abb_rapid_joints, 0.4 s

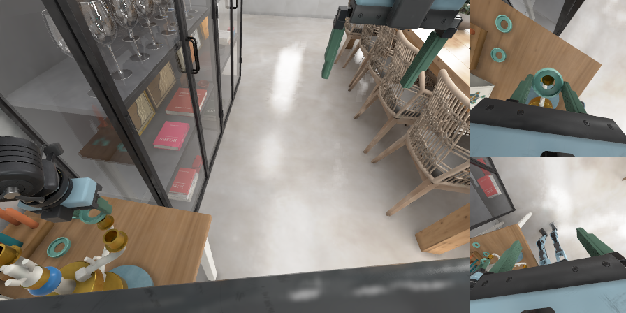R joints 138 46 -96 100 -64 104 -105, 430 -241 502, 0 -1 -100, -33 -94 1, 110. L joints 98 70 -95 131 -109 79 65, 378 299 225, 19 1 -98, 2 -100 0, 57. Torso joints 488. Base. Camera 130 -7 668, 65 -5 -75, -8 -100 0
T_ROB_R: MoveAbsJ [137.9,45.6,-96.2,99.9,-64.0,103.7,-104.7], vmax, fine, tool0;
T_ROB_R: g_MoveTo 110.0;
T_ROB_L: MoveAbsJ [98.1,69.6,-95.1,131.2,-109.2,78.6,65.0], vmax, fine, tool0;
T_ROB_L: g_MoveTo 56.7;
Set_torso [488.0];
Set_base [0.0,0.0,0.0];

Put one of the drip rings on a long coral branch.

T_ROB_L: MoveAbsJ [96.5,69.1,-95.7,131.0,-111.2,77.3,65.8], vmax, fine, tool0;
T_ROB_L: g_MoveTo 50.7;
Set_base [0.1,0.0,0.0];
